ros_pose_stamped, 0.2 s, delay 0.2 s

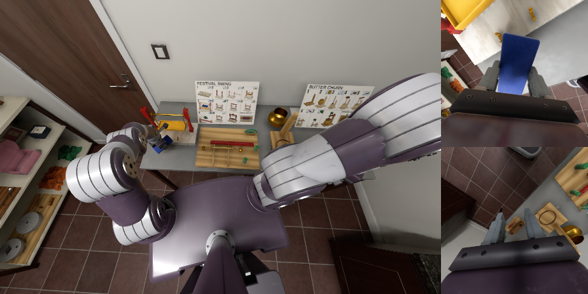R 77 -457 345, 0 1 -100, 82 57 1, 40. L 509 251 107, 25 4 -97, -80 -56 -23, 57. Base. Camera 3 -14 918, 45 -10 -89, -21 -98 0
right_pose: {position: {x: 0.0770, y: -0.4565, z: 0.3452}, orientation: {x: -0.461, y: -0.887, z: -0.004, w: 0.001}}
right_gripper: {position: 0.0404}
left_pose: {position: {x: 0.5087, y: 0.2506, z: 0.1072}, orientation: {x: -0.878, y: 0.461, z: -0.100, w: 0.076}}
left_gripper: {position: 0.0570}
base: {forward: 0.0000, left: 0.0000, turn_left: 0.000}

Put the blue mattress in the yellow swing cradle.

right_pose: {position: {x: 0.0772, y: -0.4564, z: 0.3453}, orientation: {x: -0.461, y: -0.887, z: -0.004, w: 0.001}}
left_pose: {position: {x: 0.5254, y: 0.2364, z: 0.1284}, orientation: {x: -0.796, y: 0.576, z: -0.148, w: 0.110}}
left_gripper: {position: 0.0470}
